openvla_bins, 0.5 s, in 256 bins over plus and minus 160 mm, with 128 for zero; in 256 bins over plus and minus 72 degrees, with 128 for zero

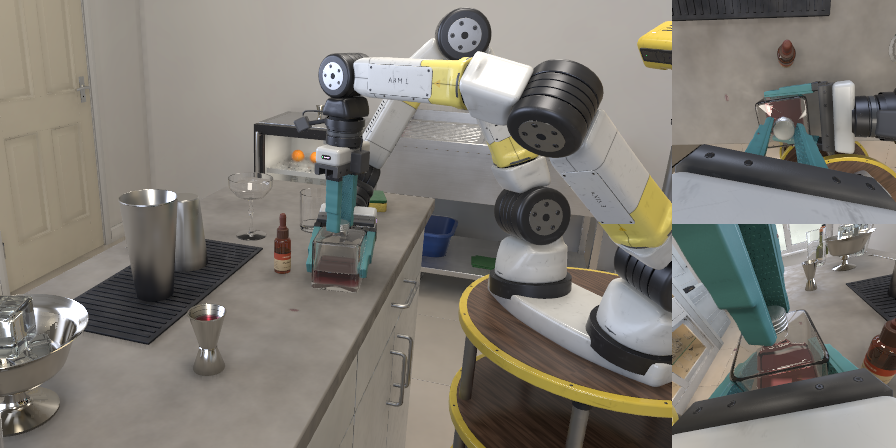R 2 78 1112, -18 69 -70, -98 -9 16, 88. L 8 -4 1102, -4 94 33, 53 -25 81, 35. Camera 476, 4 -94 -33

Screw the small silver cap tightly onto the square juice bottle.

128 127 128 128 128 128 255 128 128 128 128 128 128 117
